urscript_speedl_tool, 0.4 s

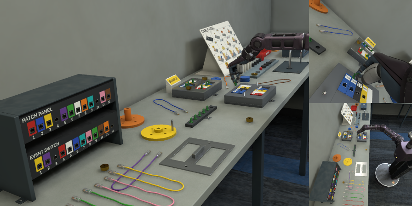R 329 433 1539, -3 100 2, -79 -3 61, 0, tips 12 32 104, 14 44 106, 5 37 55, -8 34 49, -18 34 45. Base. Camera 529, -2 32 95, 100 8 0

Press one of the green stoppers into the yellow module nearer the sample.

speedl(in_tool([-0.139, -0.033, 0.048, -0.04, 0.00, 0.06]), a=5)
rq_move(255)
set_thumb([0.000, 0.000, 0.000])
set_index([0.000, 0.000, 0.000])
set_middle([0.000, 0.003, -0.003])
set_ring([-0.002, 0.002, -0.002])
set_little([0.000, 0.002, -0.002])
set_base([0.000, 0.000, 0.000])
